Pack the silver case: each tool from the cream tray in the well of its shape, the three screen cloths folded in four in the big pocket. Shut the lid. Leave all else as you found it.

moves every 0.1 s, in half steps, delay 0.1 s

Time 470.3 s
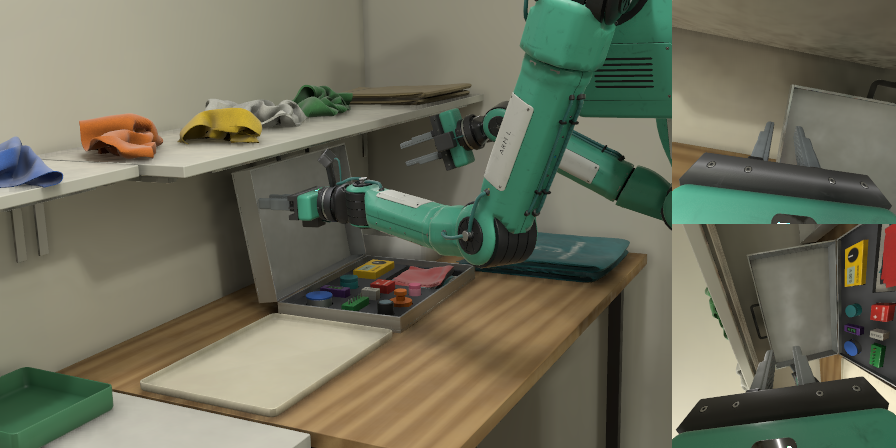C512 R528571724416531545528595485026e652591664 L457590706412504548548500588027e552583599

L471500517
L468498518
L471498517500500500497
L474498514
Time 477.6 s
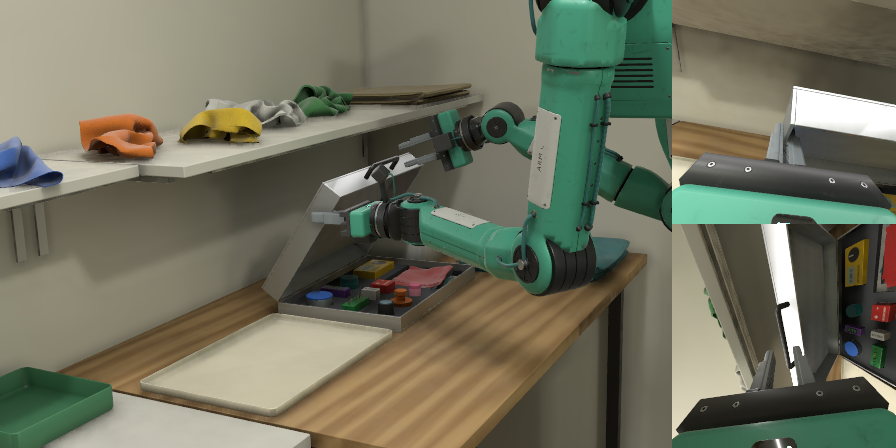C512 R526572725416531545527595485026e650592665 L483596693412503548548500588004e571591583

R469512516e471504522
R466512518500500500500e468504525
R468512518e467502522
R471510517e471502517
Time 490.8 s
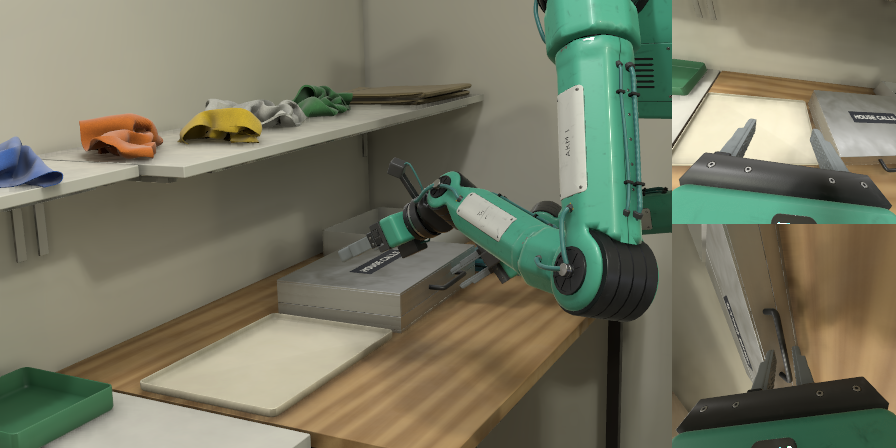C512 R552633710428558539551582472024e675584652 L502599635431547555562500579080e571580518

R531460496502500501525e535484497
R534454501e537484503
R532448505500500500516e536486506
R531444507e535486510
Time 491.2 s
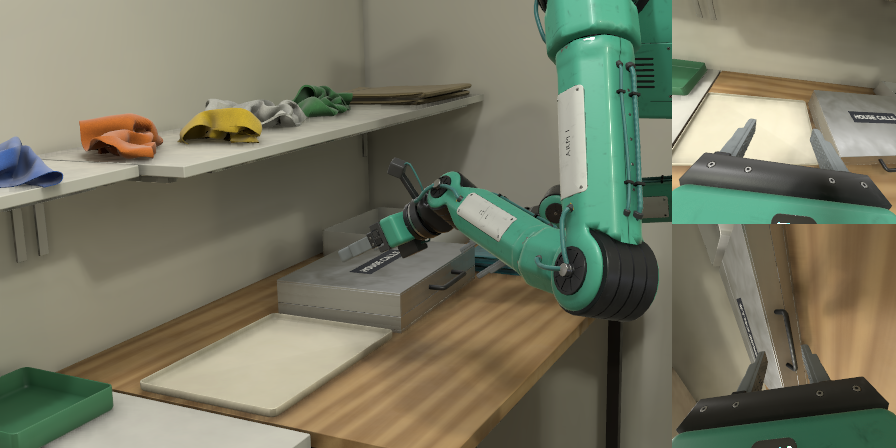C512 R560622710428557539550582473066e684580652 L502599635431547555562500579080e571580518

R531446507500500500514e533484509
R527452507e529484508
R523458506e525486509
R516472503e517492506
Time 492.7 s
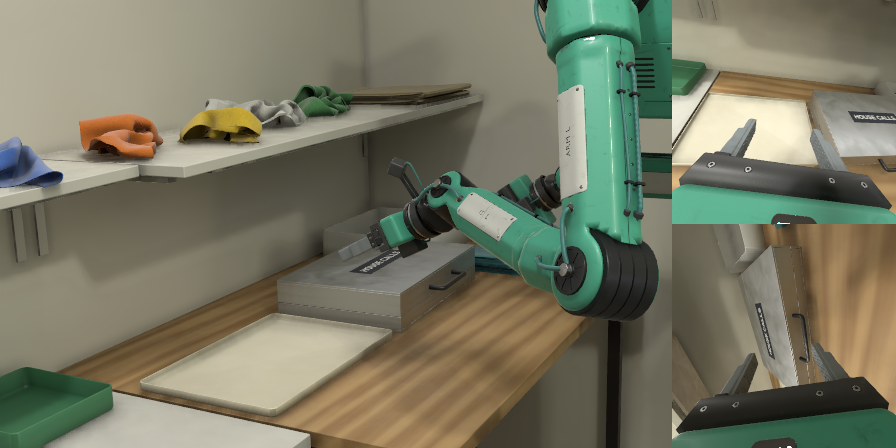C512 R566611712428557539550582472080e692576654 L502599635431547555562500579080e571580518

hold
hold
hold
hold
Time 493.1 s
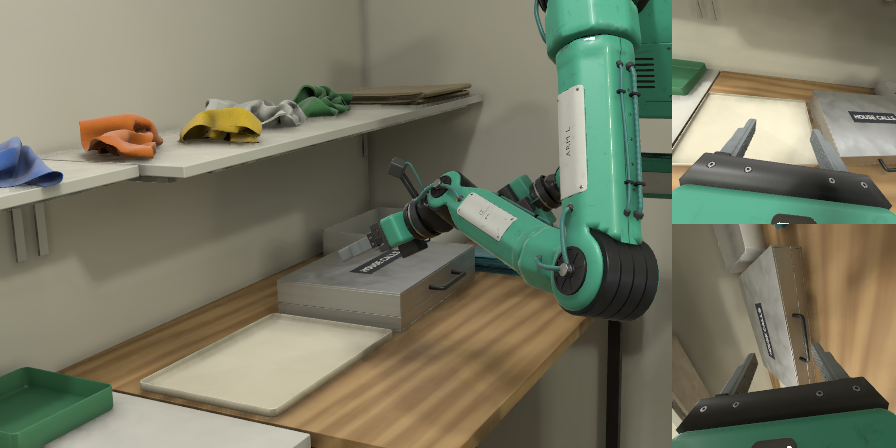C512 R566611712428557539550582472080e692576654 L502599635431547555562500579080e571580518

hold
hold
hold
hold
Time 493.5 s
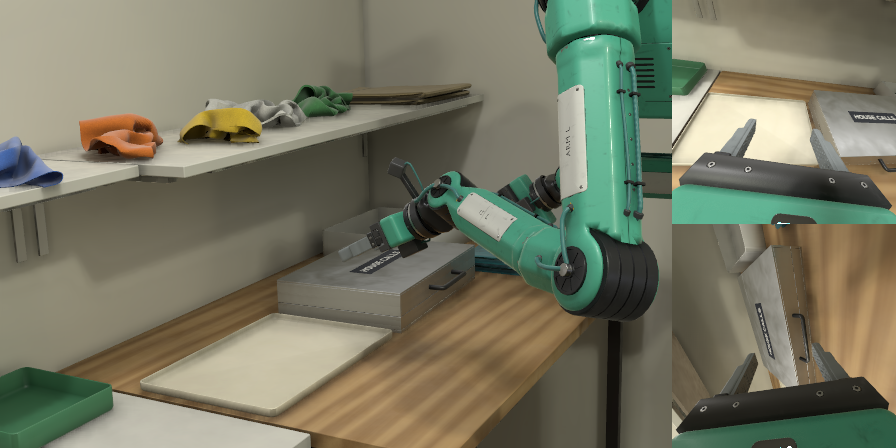C512 R566611712428557539550582472080e692576654 L502599635431547555562500579080e571580518

done
